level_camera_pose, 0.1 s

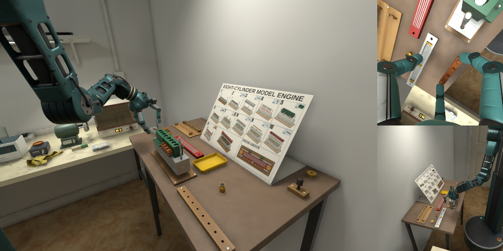R -203 280 754, 22 97 13, -85 26 -47, 79, tips 0 -45 153, 42 24 153, -43 25 153. Base. Camera 395, -3 37 93, 100 7 0
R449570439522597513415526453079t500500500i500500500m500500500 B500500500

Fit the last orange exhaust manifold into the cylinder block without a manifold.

R456559426522597513415526453064i492495499m509495498
